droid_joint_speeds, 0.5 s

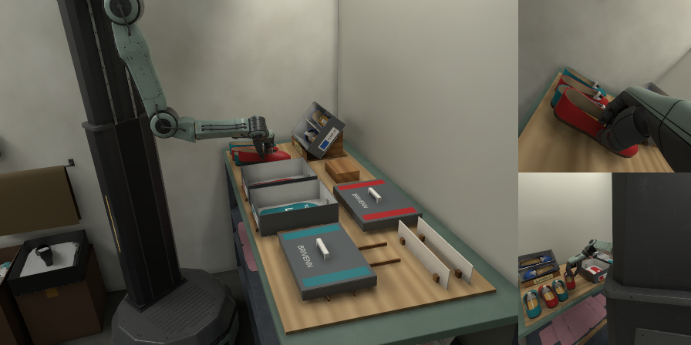R joints -48 4 84 51 -75 -79, 241 439 92, -16 21 -97, -46 85 26, 0, tips 20 48 148, 31 66 149, 8 66 149, -13 51 67. Torso joints 824. Base. Camera 1367 -787 767, -62 66 -41, 75 66 -7

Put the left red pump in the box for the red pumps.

[0.13, 0.05, 0.18, 0.00, -0.31, 0.05, 1.00, 0.000, 0.000, 0.000, 0.000, 0.000, 0.000, 0.000, 0.000, 0.000, 0.000, 0.000, 0.000, 0.000, 0.000, 0.000, 0.000]
